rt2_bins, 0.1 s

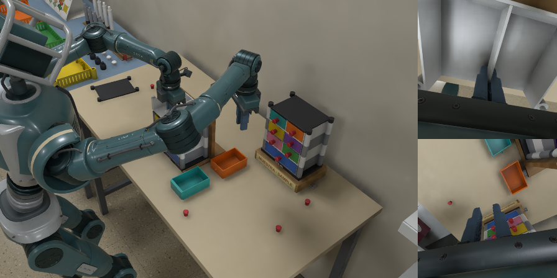R 543 -326 298, 0 0 -100, 31 95 0, 20. L 467 -51 190, 0 0 -100, -1 -100 0, 2. Base. Camera -134 -1035 1088, 46 59 -66, 80 -60 2

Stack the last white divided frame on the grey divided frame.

0 128 128 128 128 128 128 208 128 128 124 128 128 128 255 128 128 128
